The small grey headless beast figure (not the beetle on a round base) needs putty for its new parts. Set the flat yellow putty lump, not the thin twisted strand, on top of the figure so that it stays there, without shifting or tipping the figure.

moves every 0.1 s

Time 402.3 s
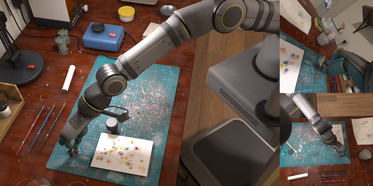C550 R454665344473596503431483429000t521534604i518546606m506536562e550597395

R501500502496499504500
R501500501497499503500
hold
hold
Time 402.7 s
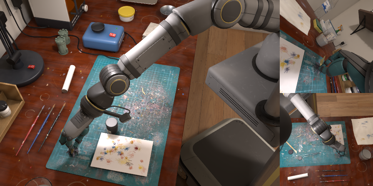C550 R454665344469595499433478429000t521534604i518546606m506536562e549596398

Rt500500501
hold
hold
hold
Rt500499499i500503500
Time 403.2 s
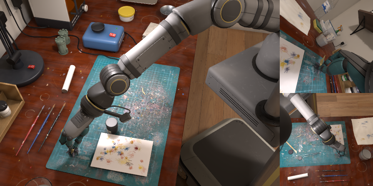C550 R454665344469595499433478429000t520534605i518546606m506536562e549596398

Rt500497500
Rt500497500
Rt500497500i500503500
Ri500503500
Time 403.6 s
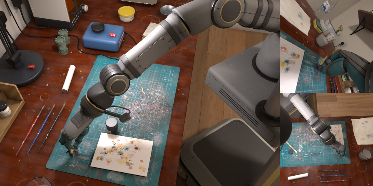C550 R454665344469595499433478429000t520533604i518549605m506536562e549596398

hold
Rt500500501
Rt501501501
hold
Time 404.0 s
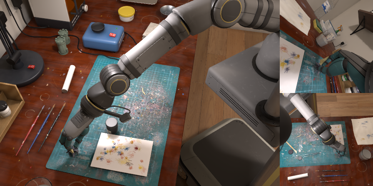C550 R454665344469595499433478429000t521533605i518551605m506536562e549596398

hold
hold
Ri500503500
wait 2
Ri500503500
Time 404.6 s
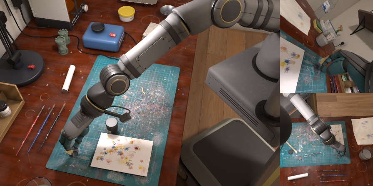C550 R454665344469595499433478429000t521534605i518554605m506536562e549596398

Ri500502500
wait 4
Ri500497500
hold
hold
Ri500497500
Ri500497500
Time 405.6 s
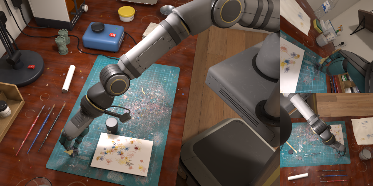C550 R454665344469595499433478429000t521534605i518552606m506536562e549596398

Ri500497500
Ri500497500
hold
Ri500499500
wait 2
Ri500498500
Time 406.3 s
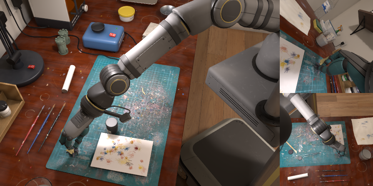C550 R454665344469595499433478429000t521534605i518549606m506536562e549596398

hold
hold
hold
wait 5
R500500501500503499500
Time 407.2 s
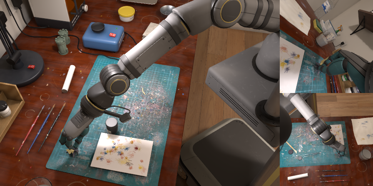C550 R454665344469595499433478429000t521534605i518547606m506536562e549596398

R500500501500506498500
R500500501501510497500
R500500501501512496500
R499500501501513496500
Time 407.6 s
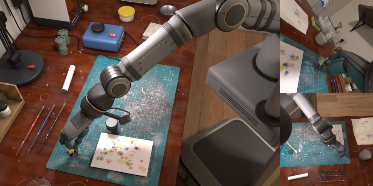C550 R454665344472596502427480435000t521535604i518547606m506536562e551595393

R499499501501513496500
R499500501501513496500
R499499501501512496500
hold
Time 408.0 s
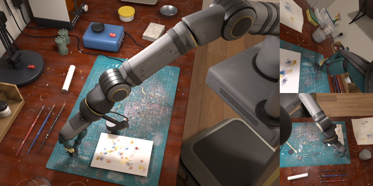C550 R454665344477597506417484446000t521535604i518547606m506536562e553596386

R500499501
hold
hold
Rt501500500
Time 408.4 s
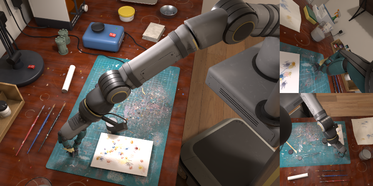C550 R454665344479597508415486449000t521534605i518547606m506536562e553596385

hold
hold
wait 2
R501500501t500501501
hold
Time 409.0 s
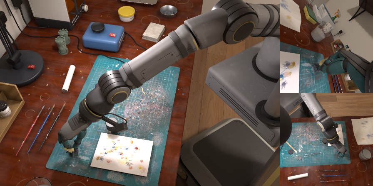C550 R454665344479597508415486449000t522535605i518547606m506536562e553596385

hold
Rt501500500
hold
hold
R500500501i500503500
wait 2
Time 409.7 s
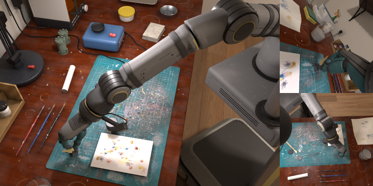C550 R454665344479597508415486449000t522536605i518549606m506536562e553596385

Ri500503500
Ri500503500
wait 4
R500500502499502501500
R501500502497505502500
R501500502496507502500
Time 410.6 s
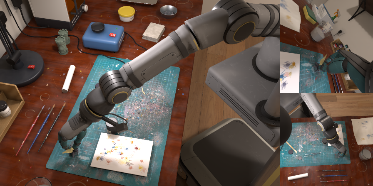C550 R454665344478597507415485450000t523536605i518552606m506536562e554596384

R501500502496507502500
R500500502497505501500
hold
hold
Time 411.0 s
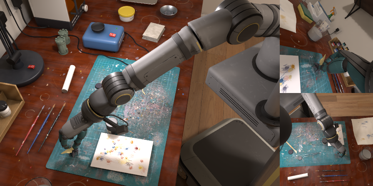C550 R454665345477597505412482456000t523536605i518552606m506536562e555595383

hold
hold
Ri500503500
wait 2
Ri500503500
hold
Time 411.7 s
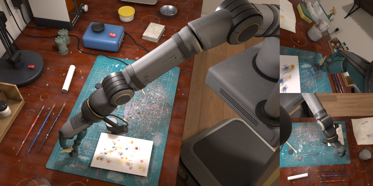C550 R454665345477597505412482457000t523536605i518556606m506536562e555595382

Ri500503500
Ri500503500
Ri500503500
Ri500503500
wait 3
Ri500497500
hold
hold
Ri500497500
hold
Ri500497500
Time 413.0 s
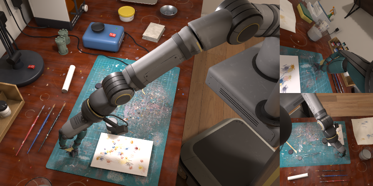C550 R454665345477597505412482457000t523536605i518556606m506536562e555595382

Ri500497500
Ri500497500
Ri500496500
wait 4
R501500500503503500500
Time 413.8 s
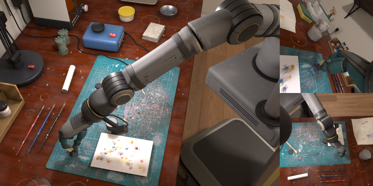C550 R454665345477597505412482457000t523536605i518552606m506536562e555595382

R501500500506506500500
R501500499509509500500
R500500498510510500500
R500500498511511499500
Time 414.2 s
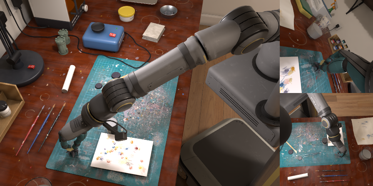C550 R454665345479597515408486463000t523537605i518552606m506536562e557598377

R500500498510511499500
R500500499508508499500
hold
hold
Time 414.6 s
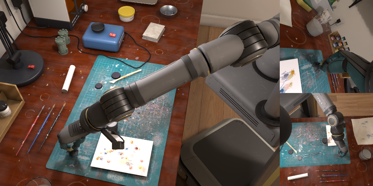C550 R454665344482595525405490470000t522537605i518552606m506536562e558604372

hold
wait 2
Ri500503500
hold
hold
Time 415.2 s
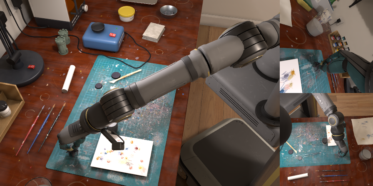C550 R454665344482595525405490470000t522537605i518554606m506536562e558604372

Ri500503500
hold
Ri500503500
Ri500503500
hold
Ri500503500
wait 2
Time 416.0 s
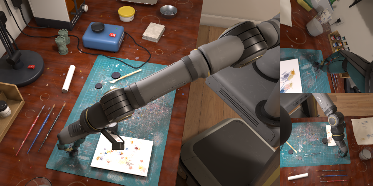C550 R454665344482595525405490470000t522537605i518561606m506536562e558604372

hold
Ri500503500
hold
Ri500503500
Ri500503500
Ri500503499
Ri500503499
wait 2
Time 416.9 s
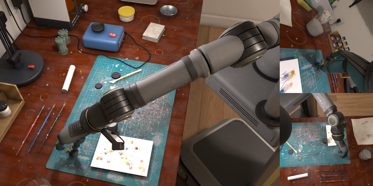C550 R454665344482595525405490470003t522537605i518567605m506536562e558604372

hold
Ri500506500
hold
Ri500506500
Ri500504500
hold
